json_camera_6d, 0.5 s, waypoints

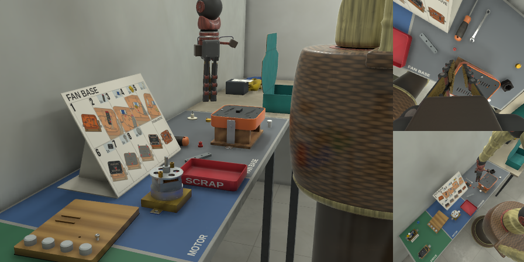R 40 -121 1315, 0 96 27, -19 -27 94, 20. Base. Camera 414, 0 -96 -27
{"arm": {"position": [0.040, -0.121, 1.315], "rotation": [-0.982, 0.052, -0.180, -0.187, -0.270, 0.945], "gripper": 0.020}, "base": [0.000, 0.000, 0.000]}

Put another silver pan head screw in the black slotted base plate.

{"arm": {"position": [-0.060, -0.074, 1.146], "rotation": [-0.887, 0.118, -0.446, -0.462, -0.243, 0.853], "gripper": 0.020}, "base": [0.000, 0.000, 0.000]}
